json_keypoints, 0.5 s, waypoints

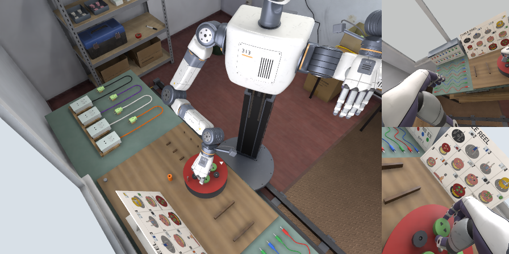R 482 -64 106, 0 0 -100, 100 -6 0, 22, tips 15 21 124, 15 70 125, 7 45 62, -10 43 56, -22 42 51. L 250 300 569, 0 0 -100, -100 0 0, 96, tips 15 12 123, 21 -106 124, 4 -106 125, -13 -107 122, -28 -104 102. Base. Camera 908 164 1177, -49 -32 -81, -46 89 -7
{"right": {"points": [482.0, -63.6, 225.9, 461.2, -62.3, 105.9, 503.1, -64.7, 105.9], "thumb": [14.9, 20.9, 124.1], "index": [15.2, 70.5, 125.4], "middle": [6.7, 45.1, 62.3], "ring": [-10.1, 43.1, 55.8], "little": [-21.8, 42.0, 50.7]}, "left": {"points": [249.9, 300.0, 688.5, 191.8, 300.0, 568.5, 307.8, 300.0, 568.5], "thumb": [15.1, 12.0, 123.1], "index": [21.1, -105.7, 124.2], "middle": [4.0, -106.2, 125.3], "ring": [-12.5, -106.9, 121.5], "little": [-28.1, -104.4, 102.2]}, "base": [0.0, 0.0, 0.000]}

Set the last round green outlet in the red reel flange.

{"right": {"points": [481.9, -63.5, 219.7, 468.0, -62.5, 99.7, 496.2, -64.1, 99.7], "thumb": [14.9, 21.8, 124.1], "index": [15.2, 69.5, 125.4], "middle": [6.8, 45.1, 62.3], "ring": [-10.2, 43.4, 55.6], "little": [-21.1, 41.1, 51.4]}, "left": {"points": [249.7, 300.2, 688.3, 191.7, 300.1, 568.3, 307.7, 300.2, 568.3]}}
